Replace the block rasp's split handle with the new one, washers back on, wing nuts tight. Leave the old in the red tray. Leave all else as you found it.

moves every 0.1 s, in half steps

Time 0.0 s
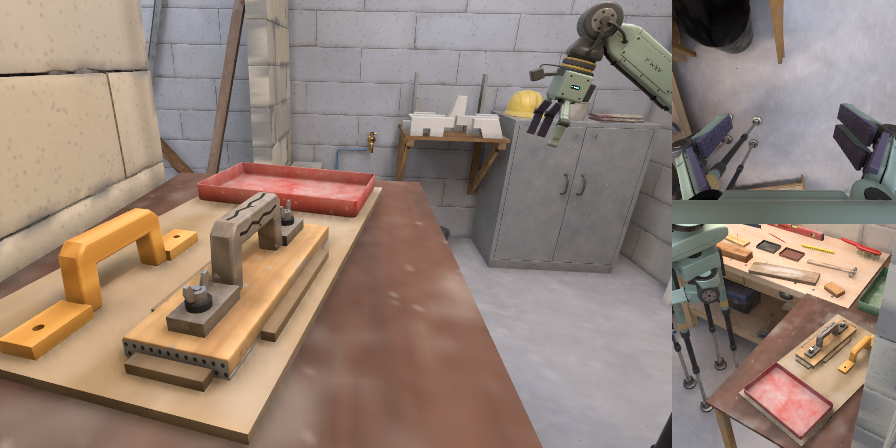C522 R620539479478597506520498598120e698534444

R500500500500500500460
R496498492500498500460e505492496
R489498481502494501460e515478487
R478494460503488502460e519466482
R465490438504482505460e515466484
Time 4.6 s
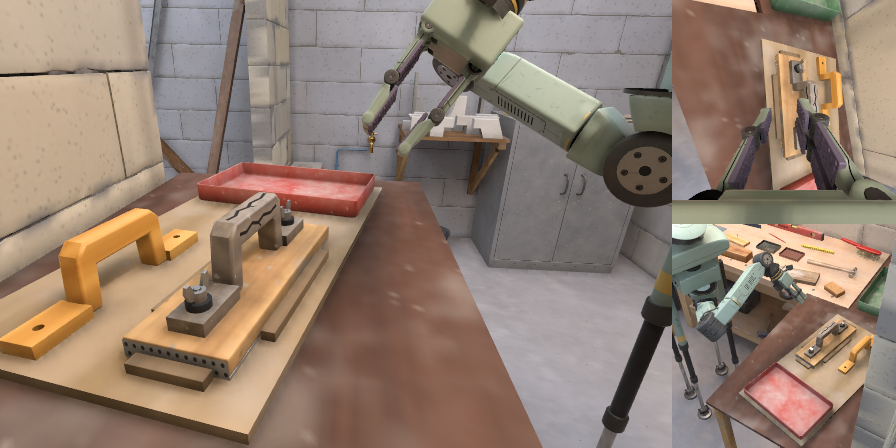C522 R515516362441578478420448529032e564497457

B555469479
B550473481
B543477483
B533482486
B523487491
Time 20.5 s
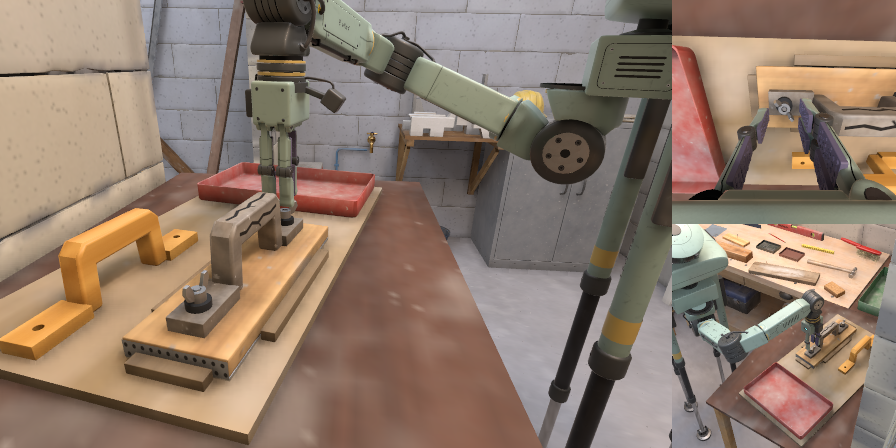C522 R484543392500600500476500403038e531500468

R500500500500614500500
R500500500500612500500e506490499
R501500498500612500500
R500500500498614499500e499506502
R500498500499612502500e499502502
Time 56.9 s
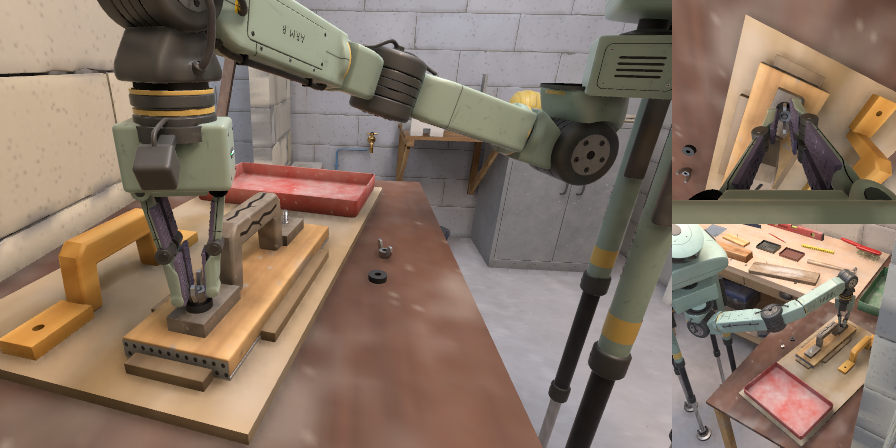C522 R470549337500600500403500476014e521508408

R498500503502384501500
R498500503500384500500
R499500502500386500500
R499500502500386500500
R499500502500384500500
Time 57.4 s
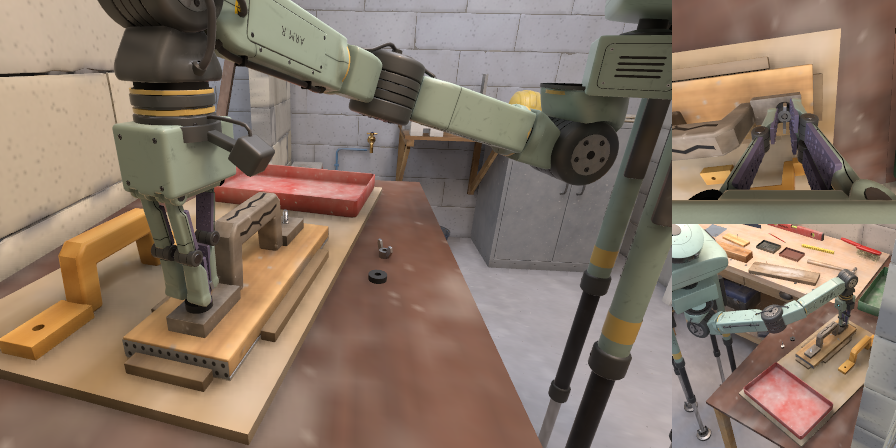C522 R470549337500600500472500404014e521509408

R499500502500384500500
R499500502500384500500
R499500502500384500500
R499500502500392500510
R500500500500426500506
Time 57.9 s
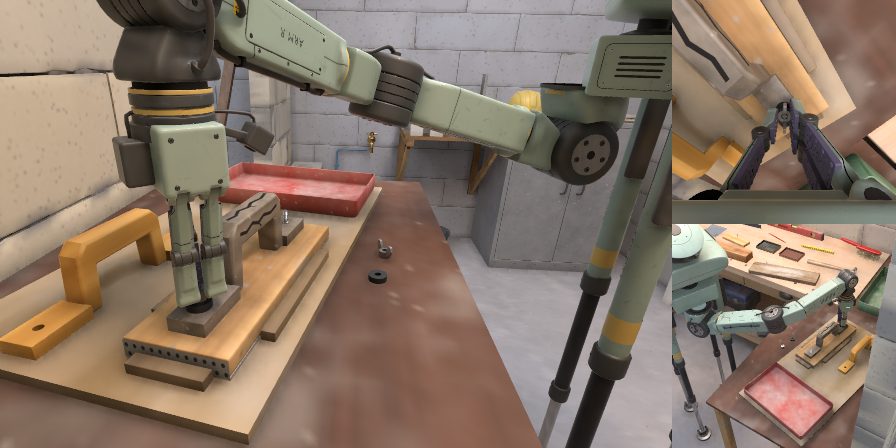C522 R470549337500600500568500426015e521510408

R500500500500464500500
hold
R500500500500498500500
hold
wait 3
R501480498500516500518
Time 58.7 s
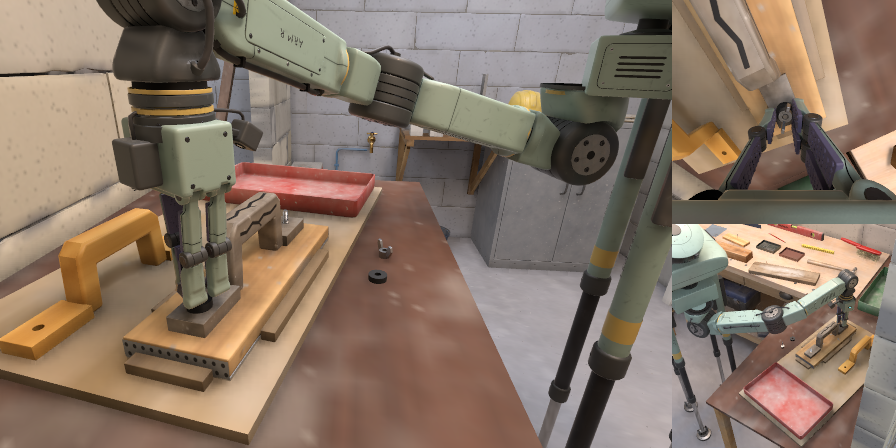C522 R470549337500600500579500438020e521510408

R501462498500538500500
R500468500500570500500
R499488502500596500500
R499500502500608500500
R500500500500610500500
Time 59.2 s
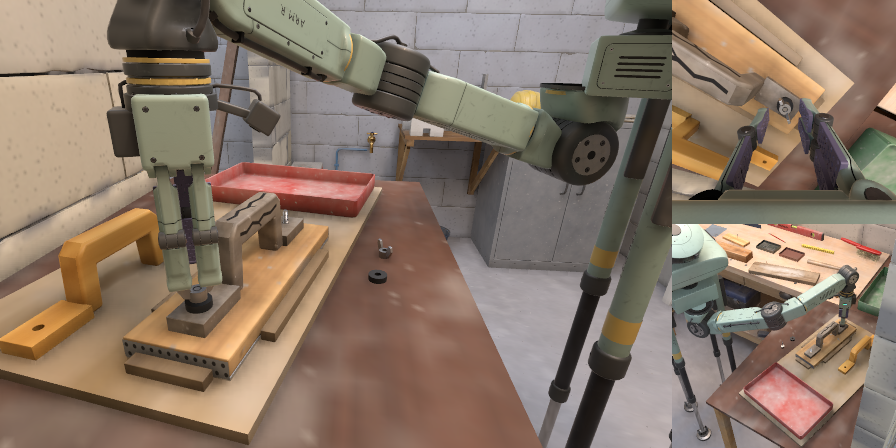C522 R470544337500600500524500403038e522507406

R500500500500612500500
R500500500500614500500
R500500500500614500500
R500500500500612500500
R500500500500612500500
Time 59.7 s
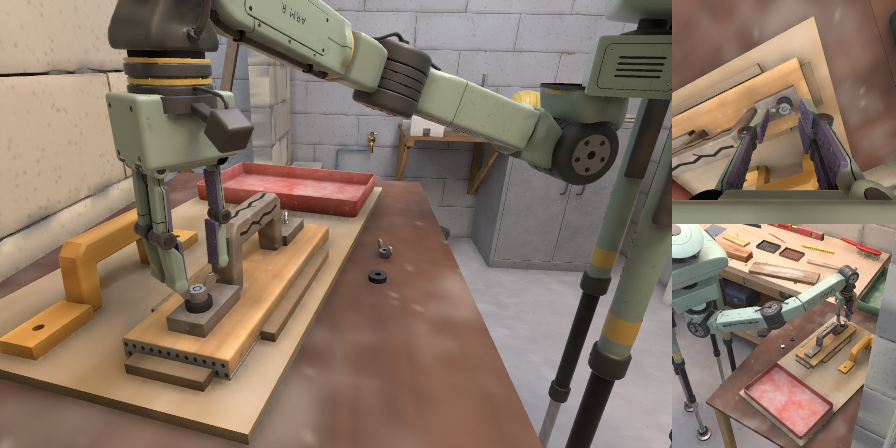C522 R470544337500600500429500429038e522506406

R500500500500614500500
R502500501500614500500
R500500500500614500500
R500500500500612500500
R501500498500612500500
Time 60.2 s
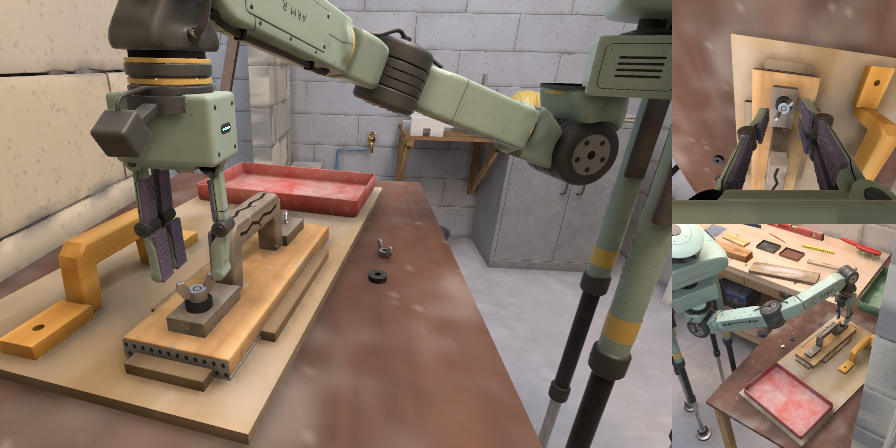C522 R470544337500600500403500524038e523505407

R501500498500614500500
R498500499500612500500
R498500499500614500500
R500500500500614500500
R500500500500614500500
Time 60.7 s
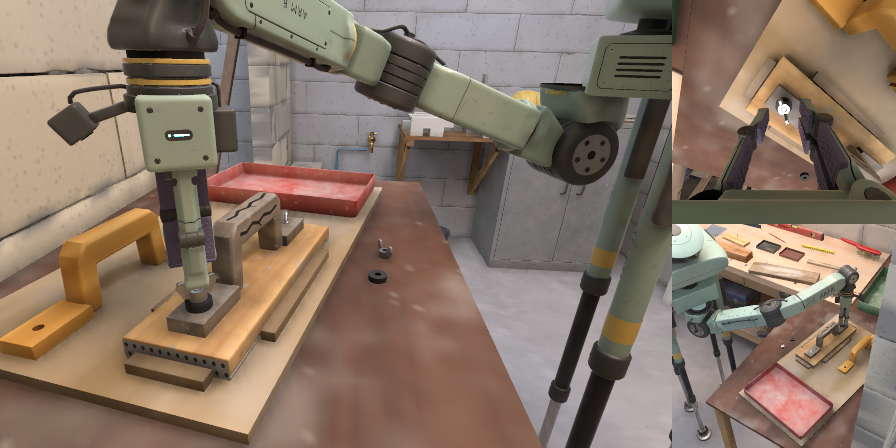C522 R470544337500600500470500595038e523503406

R500500500500614500500
R500500500500614500500
R500500500500614500500
R500500500500612500500
R500500500500614500500
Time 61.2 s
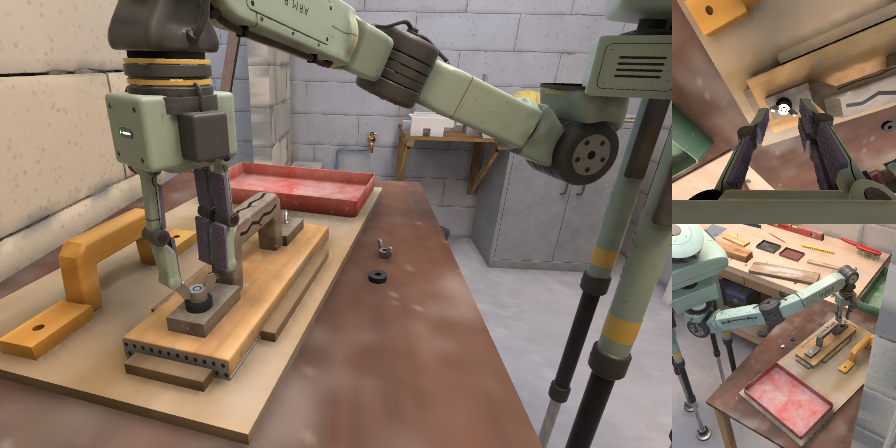C522 R470544337500600500559500581038e524502406

R500500500500612500500
R499500502500614500500
R499500502500612500500
R500500500500604500500
R500508500500566500500
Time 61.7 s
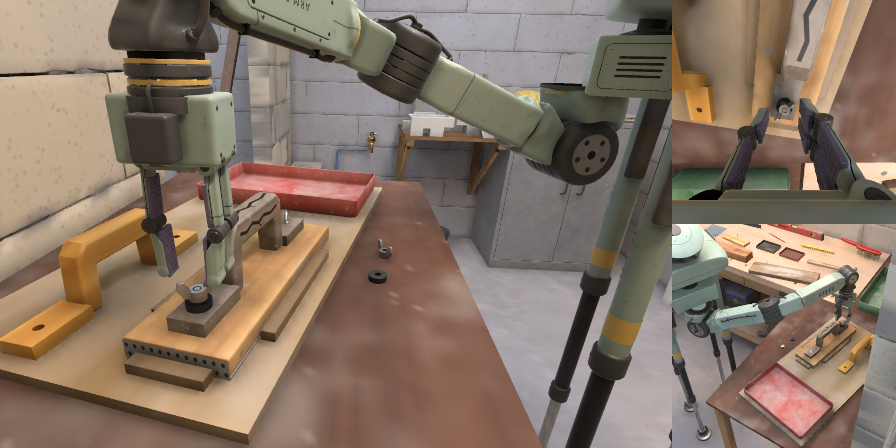C522 R470544337500600500599500483038e525500407

R500516500500526500500
R500524500
R500526500
R500518500
hold
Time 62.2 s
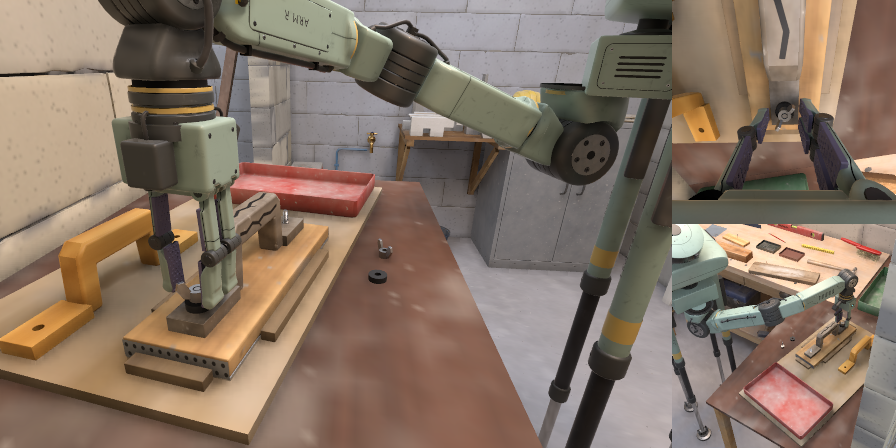C522 R470549337500600500596500472038e524501408

hold
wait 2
R500500500500452500462
R500500500500406500500
R500500500500388500500
R500500500500386500500
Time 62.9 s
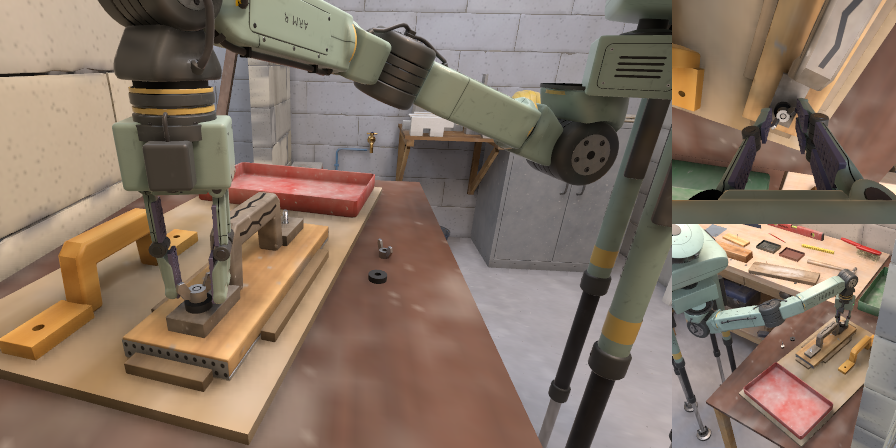C522 R470549337500600500597500525028e523503408

R498500499500386500500
R500500497500384500500
R503500500500386500500
R503500500500384500500
R503500500500382500500
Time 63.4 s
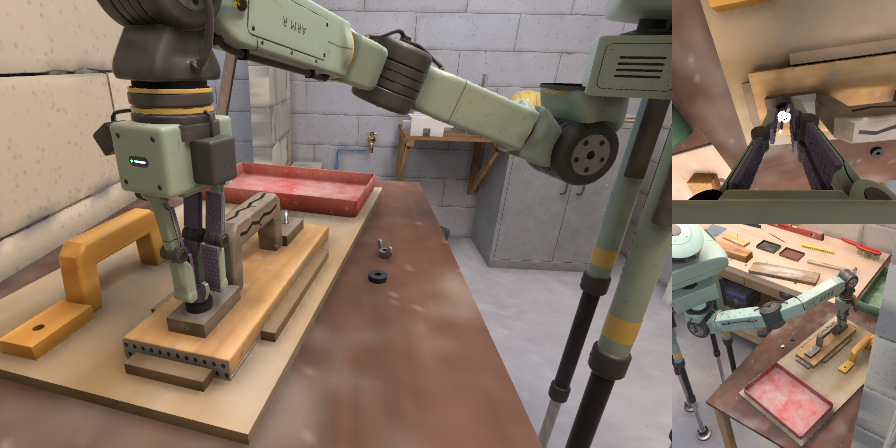C522 R470549337500600500528500596015e522505408

R502500501500382500500
R502500501501384498500
R503500502503386500500
R503500502502384501500
R502500504500384500500
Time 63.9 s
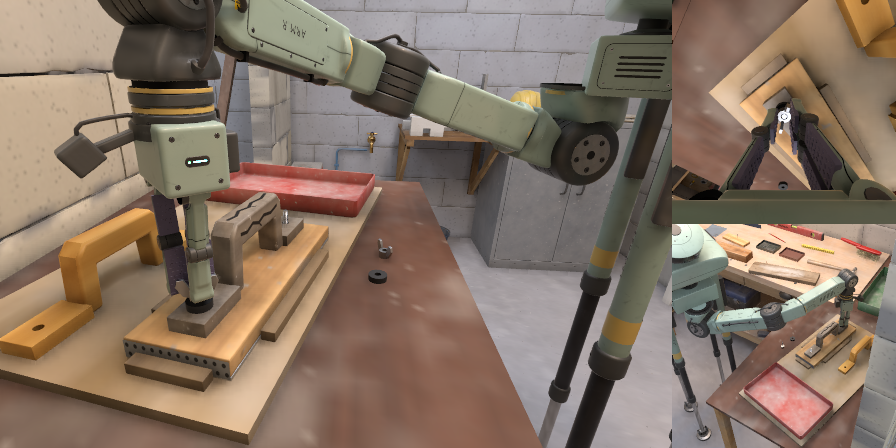C522 R470549336500600500431500572014e522506408

R500500503500384500500
R500500503502384501500
R499500504502386501500
R499500504502384501500
R499500504500384500500
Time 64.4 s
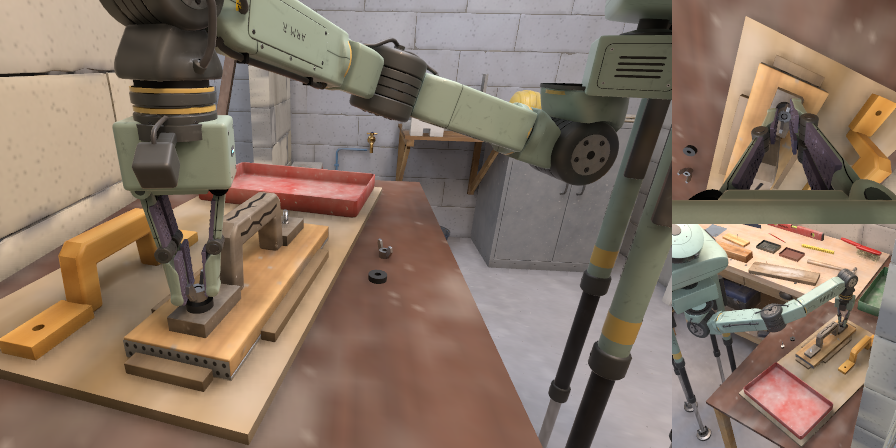C522 R470549336500600500401500486014e521508408

R499500504500384500500
R498500503502386501500
R498500503502388501500
R498500503500382500500
R498500503500384500500
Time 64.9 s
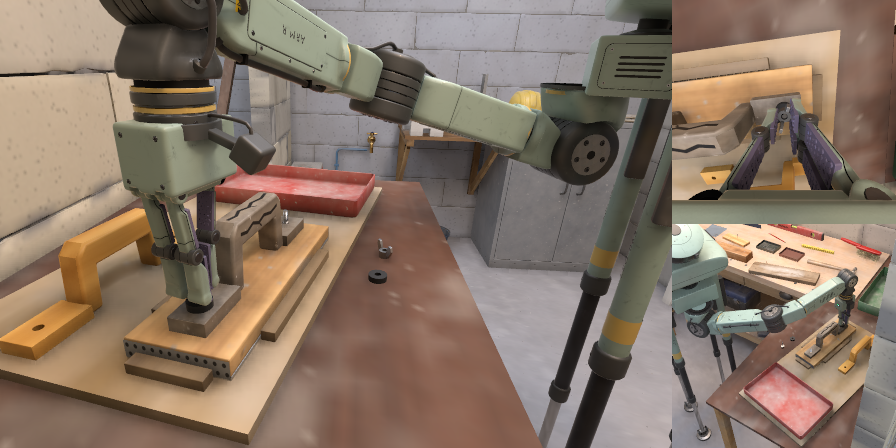C522 R470549337500600500473500404014e521509408

R496500502500386500500
R496500502500384500500
R496500502500384500500
R497500500500390500510
R497500500500428500506
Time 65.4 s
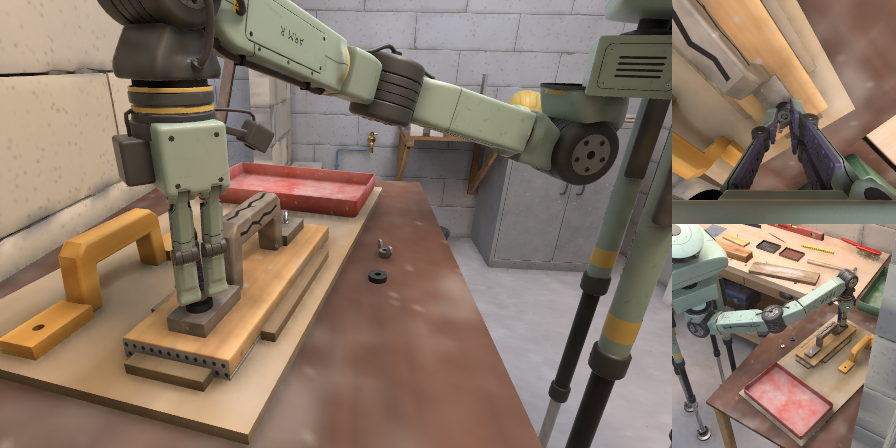C522 R470549337500600500568500427016e521510408

R499500502500464500500
hold
hold
hold
hold
hold
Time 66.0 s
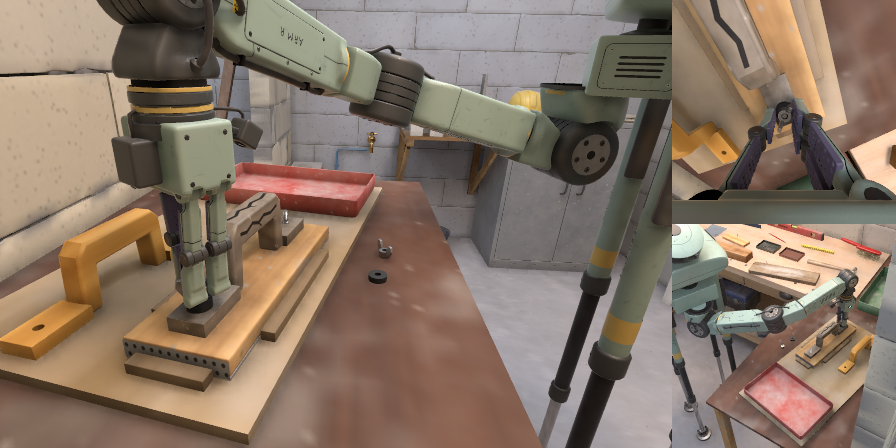C522 R470549337500600500579500438021e521510408

R500480500500516500517
R500464500500538500500
R500468500499570502500
R500488500502596501500
R499500502500608500500
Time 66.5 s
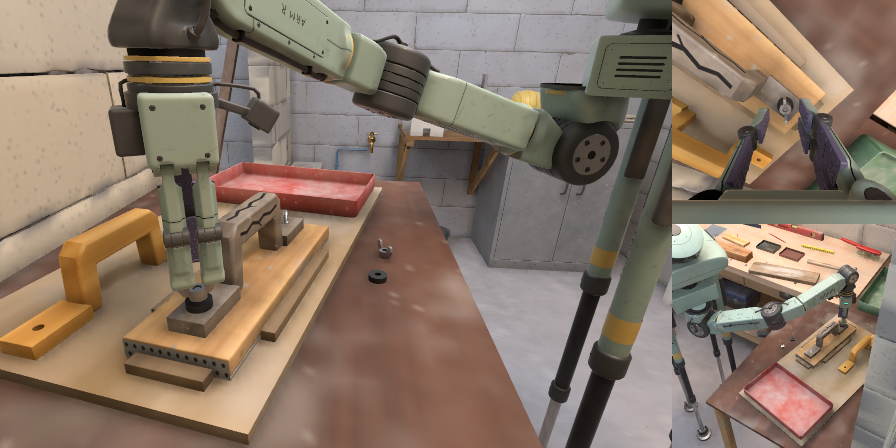C522 R470543337500600500533500406038e522507406

R500500500500612500500
R502500501500614500500
R501500498500614500500
R500500500500610500500
R500500500500614500500
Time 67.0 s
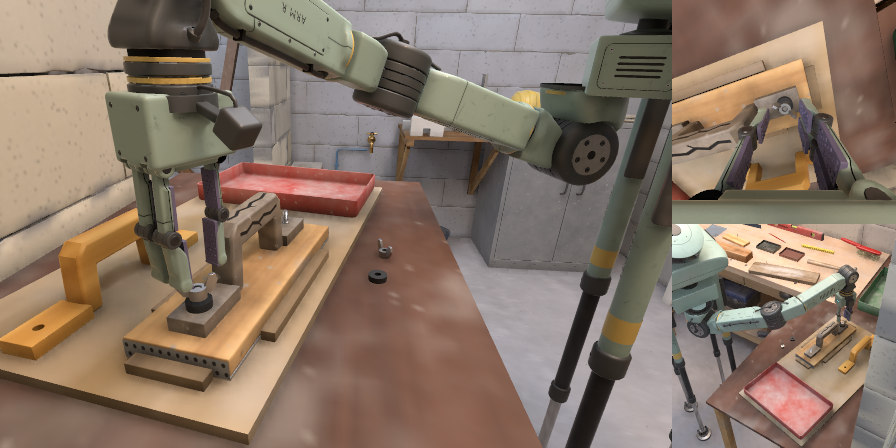C522 R470543337500600500437500422038e522506406

R500500500500614500500
R500500500500616500500
R500500500500612500500
R500500500500612500500
R501500498500614500500
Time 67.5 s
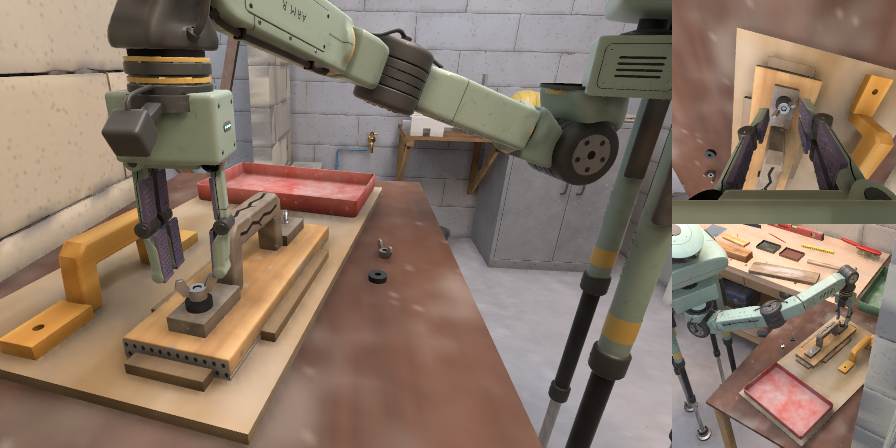C522 R470543337500600500401500514038e523505406

R501500498500614500500
R500500500500614500500
R500500500500614500500
R500500500500612500500
R500500500500614500500
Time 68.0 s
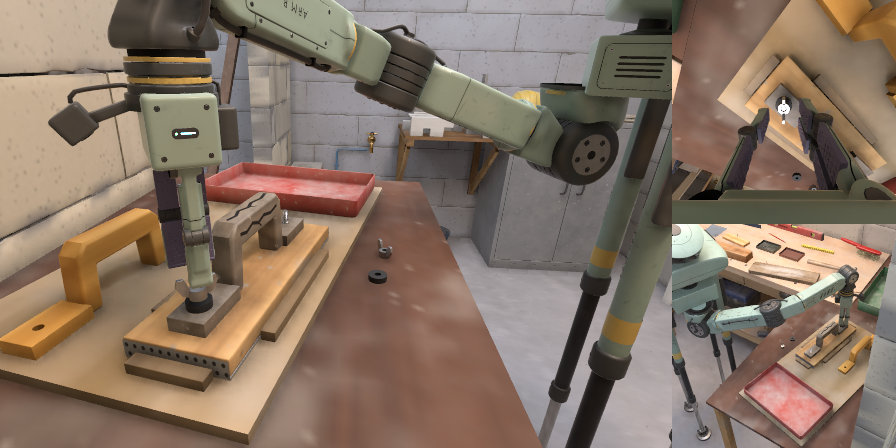C522 R470543337500600500460500592038e523504406

R500500500500612500500
R500500500500614500500
R498500499502614501500
R497500500500614500500
R500500500500612500500
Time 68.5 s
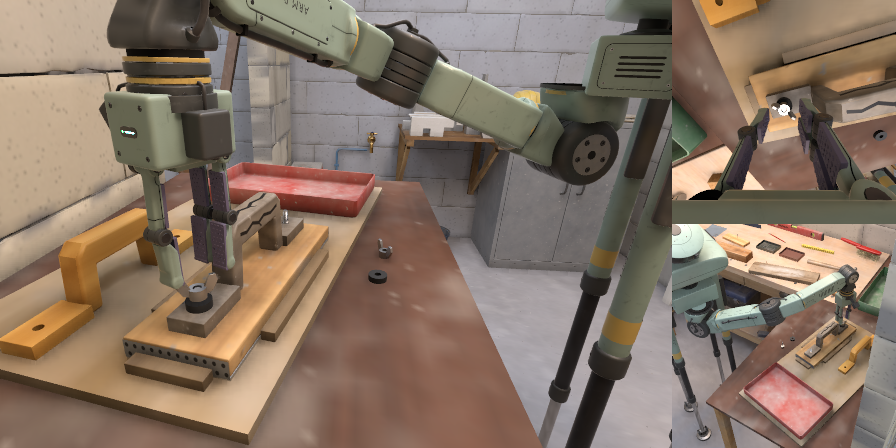C522 R470543337500600500550500587038e524502406

R499500502500614500500
R500498500500612500500
R500500500500614500500
R500500500500612500500
R500502500500606500500
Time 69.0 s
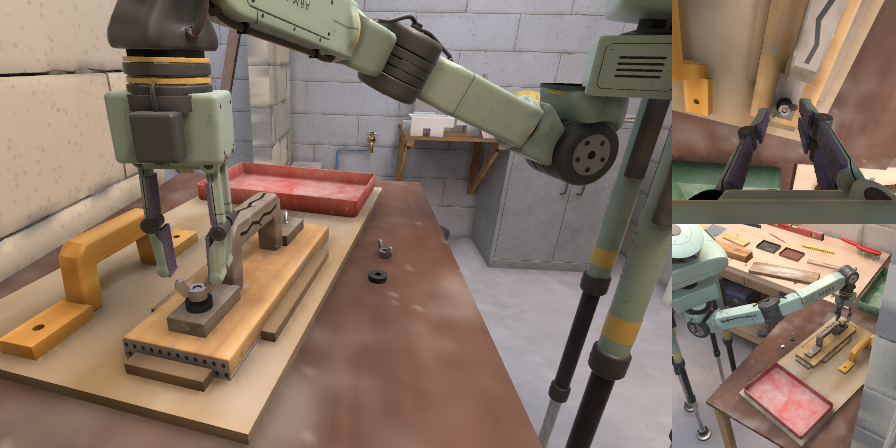C522 R470543337500600500600500503038e525500406

R500508500500568500500
R500516500500526500500
R500524500e491516508
R500526500
R500518500
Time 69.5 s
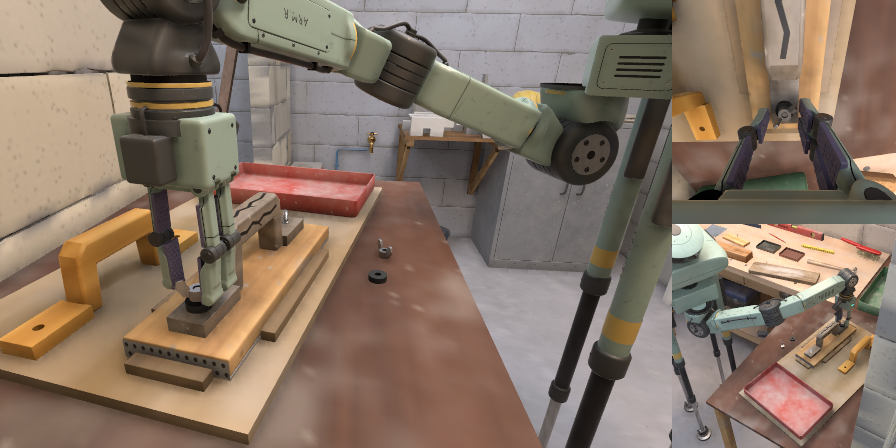C522 R470548337500600500596500473038e524502408

hold
hold
hold
R500500500500454500462
R500500500500408500500
R500500500500388500500
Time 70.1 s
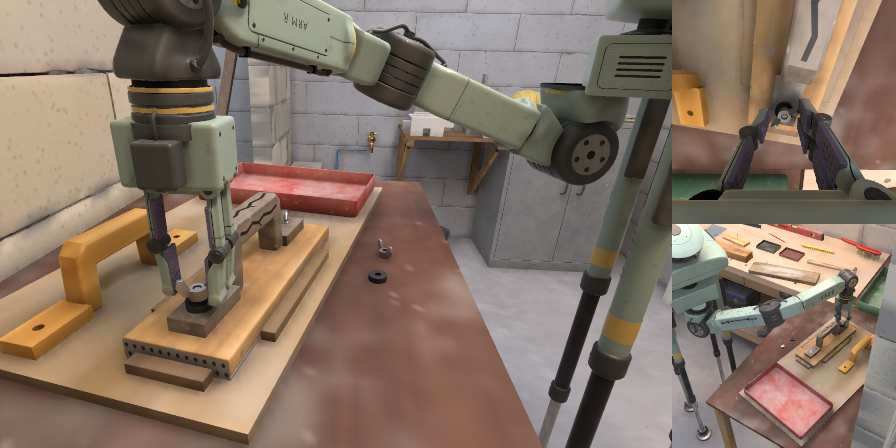C522 R470549337500600500600500494036e523503408

R500500500500384500500
R498500499500384500500
R500500497500386500500
R503500500500386500500
R503500500500386500500
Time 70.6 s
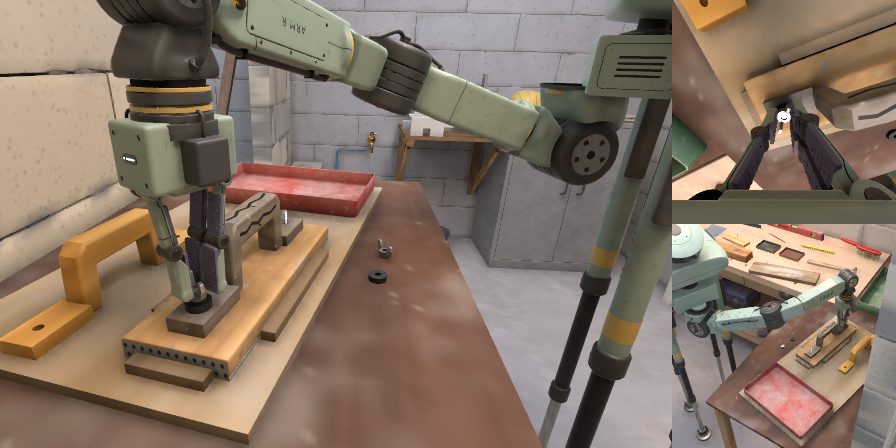C522 R470549337500600500547500588015e522505408

R504500501500382500500
R503500502500384500500
R503500502501384498500
R502500504503384500500
R502500504502382501500
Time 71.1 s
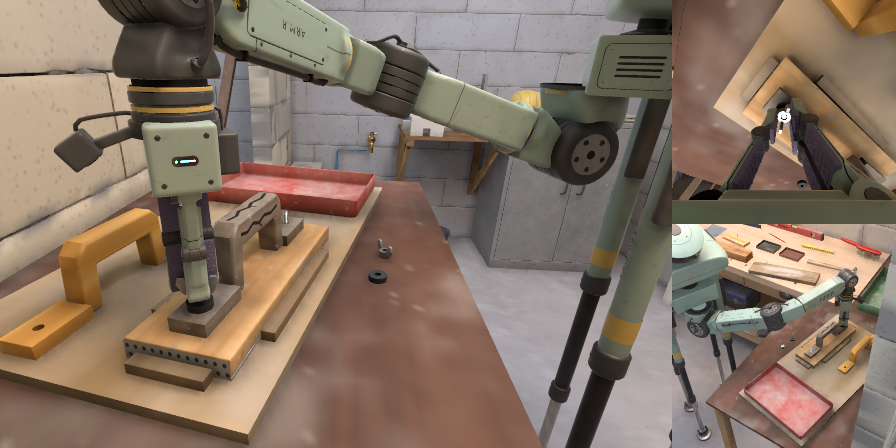C522 R470548336500600500447500584015e522507408

R502500504500386500500
R500500503501386498500
R499500504503386500500
R499500504502386501500
R499500504500386500500
